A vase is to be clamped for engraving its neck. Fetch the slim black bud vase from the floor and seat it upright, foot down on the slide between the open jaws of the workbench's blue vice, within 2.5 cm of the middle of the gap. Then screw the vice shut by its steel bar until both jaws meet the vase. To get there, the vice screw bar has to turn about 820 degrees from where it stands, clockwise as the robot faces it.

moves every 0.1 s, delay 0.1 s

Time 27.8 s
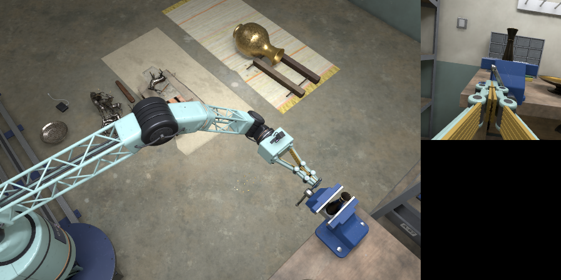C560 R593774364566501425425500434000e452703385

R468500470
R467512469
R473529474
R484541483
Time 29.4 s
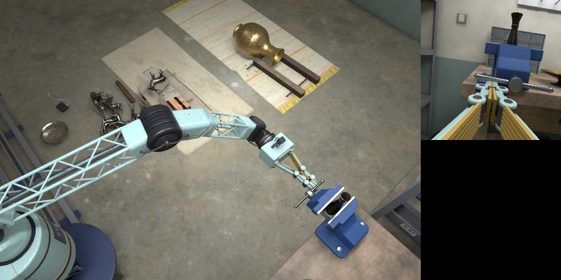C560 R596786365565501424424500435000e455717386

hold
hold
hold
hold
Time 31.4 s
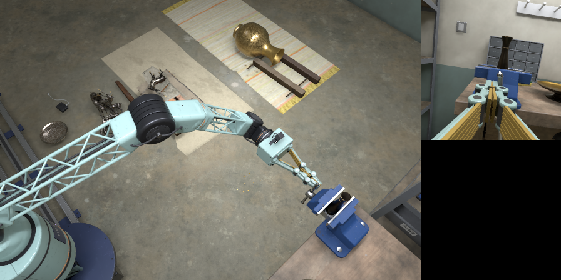C560 R592771361567500426426499433000e451699383

hold
R495497495
R490495491
R487495488
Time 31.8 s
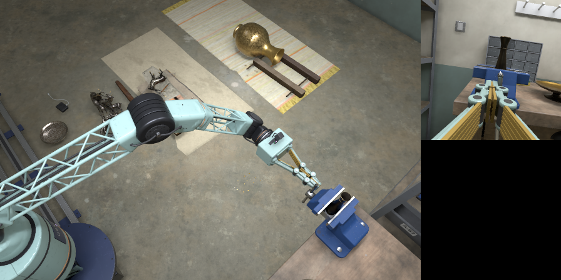C560 R591771361566500425425499434000e451698382

R490497489
R493498493
R497499496
hold
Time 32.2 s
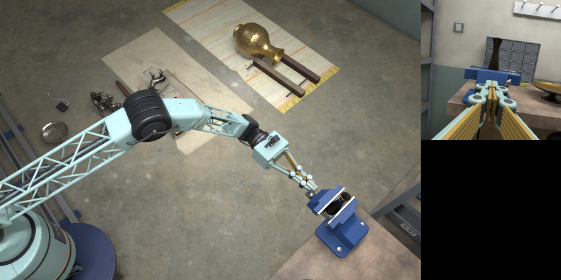C560 R587769357567500426426500433000e450692381

hold
R493502493
R486505487
R481509483
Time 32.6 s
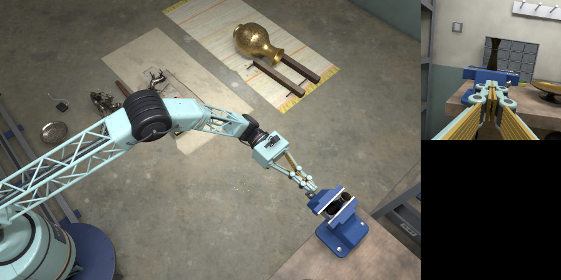C560 R587769356567500425425500433000e450692380

R482512483
R487514487
R491512491
R495509495
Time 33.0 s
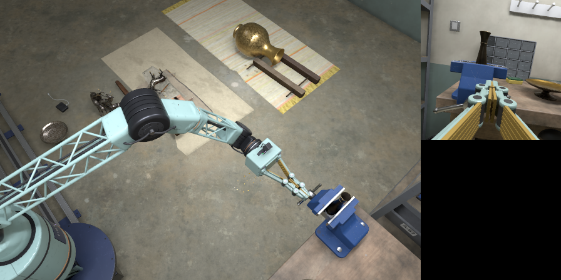C560 R580773350568499426426500432000e449688378

hold
hold
hold
R497502502
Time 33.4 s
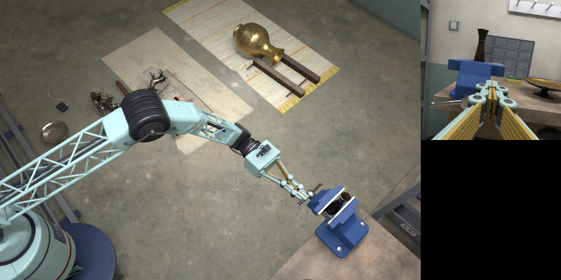C560 R580774350567499426426500433000e449689378

R494498509501501501511
R486497518
R479497527502500502540
R474494531505501505540
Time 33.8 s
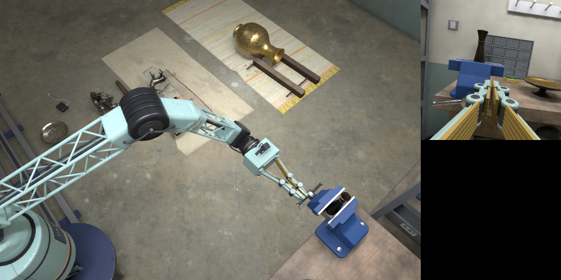C560 R577773352567500425425500433009e448687380

R473489532508501507540
R474488531510501508540
R477489528509501508540
R483492521507501506540
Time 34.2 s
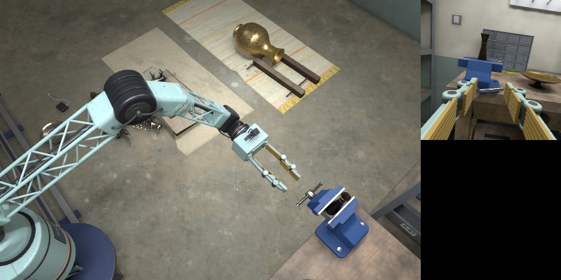C560 R566770365567511426426500433066e439676387

R489494514505501504540
R495498507503501503528
hold
hold
